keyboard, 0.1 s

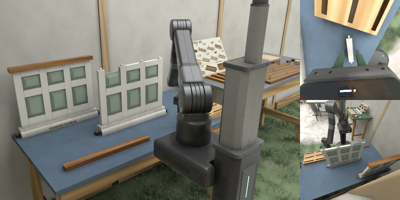R 197 753 1643, 0 100 0, 87 0 -50, 35. Base. Camera 821, 0 37 93, 100 0 0

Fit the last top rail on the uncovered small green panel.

> f10 s1
